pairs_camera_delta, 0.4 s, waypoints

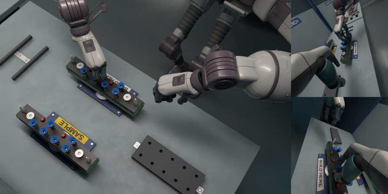R -171 -95 1091, -2 45 89, 37 83 -42, 18, tips 22 31 153, 22 85 155, 9 54 89. L 82 8 981, -1 47 88, 100 7 -2, 31, tips 21 -23 153, 22 -93 155, 9 -55 93. Base. Camera 1058, 2 -45 -89

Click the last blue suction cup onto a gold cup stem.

R: position x=+1 y=-9 z=-14 grip=-6 thumb thumb_x=+0 thumb_y=+5 thumb_z=+0 index index_x=+1 index_y=-7 index_z=+0 middle middle_x=-1 middle_y=+1 middle_z=+4 | L: position x=+0 y=+0 z=+0 rotation rx=-0.3 ry=+0.0 rz=-0.1 grip=+1 thumb thumb_x=+0 thumb_y=+0 thumb_z=+0 index index_x=+0 index_y=+0 index_z=+0 middle middle_x=+0 middle_y=+0 middle_z=+0 | base forward=+0 left=+0 turn_left=+0.1
